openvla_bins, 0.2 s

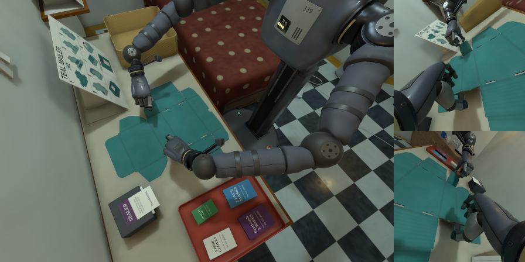R -211 -111 800, 4 68 73, 30 69 -66, 25, tips 17 20 105, 16 77 107, 6 43 75, -10 40 67, -22 39 60. L -81 77 703, -22 30 93, 68 73 -8, 24, tips 17 -20 105, 16 -76 107, 6 -43 74, -10 -40 66, -21 -39 60. Camera 1513, 3 -48 -88

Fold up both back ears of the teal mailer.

132 132 120 127 129 127 66 128 128 128 128 128 128 128 128 128 128 128 128 128 128 128 124 120 127 129 126 129 65 128 129 128 128 128 128 128 128 128 128 128 128 128 128 128
